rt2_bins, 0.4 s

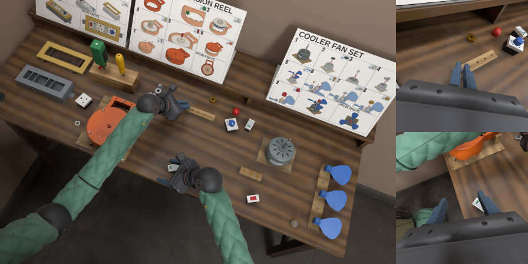R 670 -24 101, 7 72 -69, 99 -11 -1, 72. L 978 41 36, 64 -46 -62, -59 -81 0, 8. Base. Camera 350 -184 1201, 42 10 -90, 41 -91 9

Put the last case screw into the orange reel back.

0 128 128 128 128 128 128 89 127 129 164 128 128 128 255 128 128 128
